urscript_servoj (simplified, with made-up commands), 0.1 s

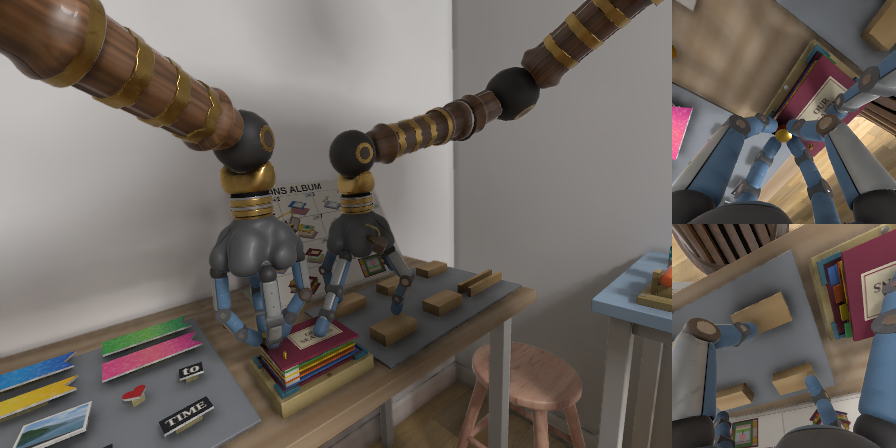R joints -10 58 -101 86 57 -81 61, 409 255 856, 3 -3 -100, 76 65 0, 105, tips 0 -63 179, 153 0 150, 0 62 179, -146 0 158. L joints 105 72 -133 128 48 -71 133, 327 448 881, 0 0 -100, 10 -100 0, 19, tips 0 19 178, 23 -3 180, 0 -20 178, -19 0 178. Torso joints 508. Base. Camera -126 466 1125, 94 -29 -19, -31 -95 -8
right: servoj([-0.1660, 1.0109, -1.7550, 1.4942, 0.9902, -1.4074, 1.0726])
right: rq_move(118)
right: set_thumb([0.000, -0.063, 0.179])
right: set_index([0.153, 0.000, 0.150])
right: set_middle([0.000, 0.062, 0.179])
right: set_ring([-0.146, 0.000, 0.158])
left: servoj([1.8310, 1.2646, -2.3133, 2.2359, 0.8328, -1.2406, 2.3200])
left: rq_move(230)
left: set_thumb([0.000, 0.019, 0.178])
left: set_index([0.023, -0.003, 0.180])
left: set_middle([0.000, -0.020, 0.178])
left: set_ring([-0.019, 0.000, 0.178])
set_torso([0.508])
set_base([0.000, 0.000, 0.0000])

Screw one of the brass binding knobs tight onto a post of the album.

right: servoj([-0.1720, 1.0120, -1.7561, 1.4895, 0.9883, -1.4123, 1.0767])
right: rq_move(117)
right: set_index([0.156, 0.000, 0.146])
right: set_ring([-0.145, 0.000, 0.158])
left: servoj([1.7175, 1.3780, -2.3762, 2.2360, 0.8569, -1.1149, 1.9457])
left: rq_move(250)
left: set_thumb([0.000, 0.013, 0.174])
left: set_index([0.007, 0.001, 0.171])
left: set_middle([0.001, -0.011, 0.173])
left: set_ring([-0.010, 0.000, 0.172])
set_base([0.000, 0.000, 0.0001])
